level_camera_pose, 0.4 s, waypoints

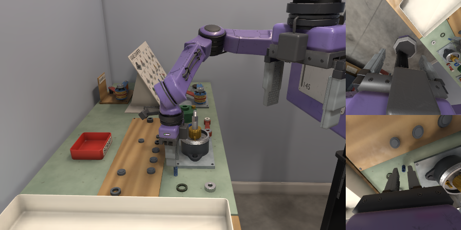R -13 450 693, 0 100 0, 25 0 97, 25. L 190 167 396, 0 100 0, -51 0 86, 94. Base. Camera 500, -1 41 91, 100 3 0
R497612423500600500525500597025 L547542349500600500449500586094 B500500500

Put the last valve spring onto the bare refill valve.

R497620423500600500526500597025
